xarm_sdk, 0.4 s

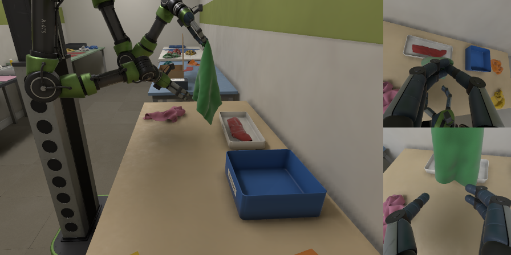R 454 8 219, 76 26 -60, 32 -95 -1, 69, tips 0 -44 145, 12 42 146, -12 42 147. L 550 32 446, 61 -22 -77, 0 -96 27, 0, tips 0 4 144, 12 -4 146, -12 -5 147. Base. Camera 442 -1074 524, 5 91 -40, 100 -5 0
right.set_servo_cartesian([454.1, 7.8, 219.1, -179.3, -52.9, 17.8])
right.set_gripper_position(466)
right.move_thumb(0.0, -43.7, 145.4)
right.move_index(11.5, 42.4, 146.4)
right.move_middle(-11.5, 42.5, 146.6)
left.set_servo_cartesian([549.9, 31.7, 445.8, 160.4, -35.7, 11.4])
left.set_gripper_position(0)
left.move_thumb(0.0, 3.6, 144.4)
left.move_index(11.5, -3.9, 145.9)
left.move_middle(-11.5, -4.9, 146.6)
base.move(0.0, 0.0, 0.0)

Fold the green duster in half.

right.set_servo_cartesian([486.9, 34.2, 212.4, -176.6, -55.3, 6.6])
right.set_gripper_position(469)
right.move_thumb(0.0, -44.0, 145.4)
right.move_index(11.5, 42.8, 146.4)
right.move_middle(-11.5, 42.8, 146.6)
left.set_servo_cartesian([550.0, 31.7, 445.9, 160.5, -35.7, 11.3])
left.move_thumb(0.0, -22.4, 127.2)
left.move_index(11.5, 17.1, 134.4)
left.move_middle(-11.5, 17.2, 134.3)
base.move(-0.1, 0.0, 0.0)
